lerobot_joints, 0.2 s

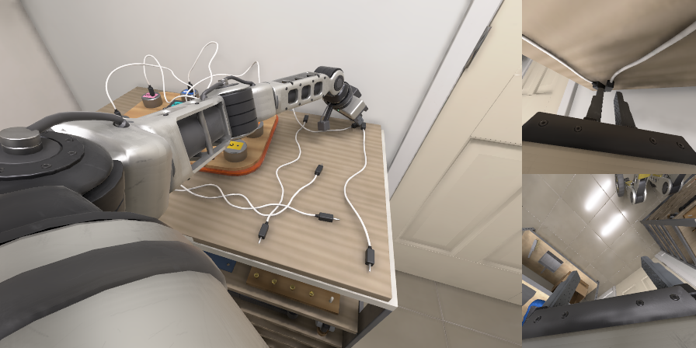R joints -6 116 27 105 -60 101 -154, 343 -381 292, 0 0 -100, 0 100 0, 110. L joints 70 33 -64 38 78 -41 -13, 730 354 48, 70 -13 -70, 18 98 0, 20. Torso joints 346. Base. Head 49 44. Camera 94 62 424, 48 55 -69, 75 -66 0
{"right_j1.pos": -6.3, "right_j2.pos": 115.7, "right_j3.pos": 27.4, "right_j4.pos": 104.8, "right_j5.pos": -59.5, "right_j6.pos": 101.3, "right_j7.pos": -154.4, "right_grip.pos": 100, "left_j1.pos": 70.4, "left_j2.pos": 33.4, "left_j3.pos": -64.4, "left_j4.pos": 38.1, "left_j5.pos": 78.3, "left_j6.pos": -40.8, "left_j7.pos": -13.4, "left_grip.pos": 18, "t1.pos": 346.4, "forward.pos": 0.0, "left.pos": 0.0, "turn_left.pos": 0.0, "pan.pos": 48.7, "tilt.pos": 43.5}

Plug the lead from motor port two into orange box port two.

{"right_j1.pos": -6.3, "right_j2.pos": 115.7, "right_j3.pos": 27.4, "right_j4.pos": 104.8, "right_j5.pos": -59.5, "right_j6.pos": 101.3, "right_j7.pos": -154.4, "right_grip.pos": 100, "left_j1.pos": 69.5, "left_j2.pos": 33.0, "left_j3.pos": -64.1, "left_j4.pos": 37.3, "left_j5.pos": 78.4, "left_j6.pos": -39.7, "left_j7.pos": -14.3, "left_grip.pos": 18, "t1.pos": 346.4, "forward.pos": 0.0, "left.pos": 0.0, "turn_left.pos": 0.0, "pan.pos": 48.6, "tilt.pos": 43.5}
